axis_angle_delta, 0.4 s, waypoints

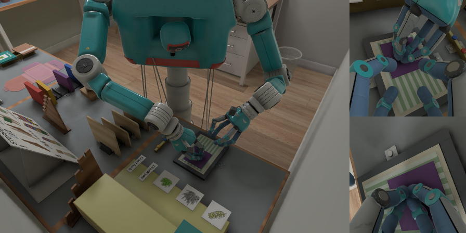R 430 147 30, -3 61 -80, -17 -79 -59, 0, tips 0 -6 124, 8 0 125, 0 6 123, -8 0 124. L 390 198 80, 39 -68 -62, -18 -71 68, 40, tips 0 27 123, 27 0 123, 0 -27 123, -26 0 123. Camera 941 171 691, -71 -15 -68, -17 98 -3

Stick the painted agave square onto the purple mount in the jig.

right position: -0.5 -1.1 3.2; rotation: -0.87 0.49 -0.04 0.2; thumb: 0.0 0.5 -0.3; index: -0.8 0.0 -0.4; middle: 0.0 -0.6 -0.4; ring: 0.8 0.0 -0.4
left position: 0.7 0.1 1.0; rotation: -0.28 -0.96 0.02 1.0; gripper: 4.0; thumb: 0.0 0.0 0.0; index: 0.0 0.0 0.0; middle: 0.0 0.0 0.0; ring: 0.0 0.0 0.0
